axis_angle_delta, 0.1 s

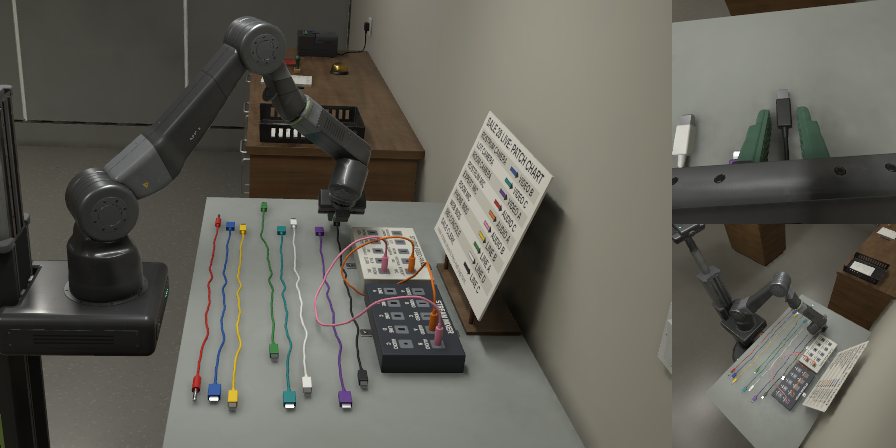R 560 364 890, 0 73 -69, 100 0 0, 25. Base. Camera 369 -1478 1664, 9 91 -39, 100 -8 6

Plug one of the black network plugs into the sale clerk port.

position: 0.0 0.3 -0.5
base: 0.0 0.0 0.0
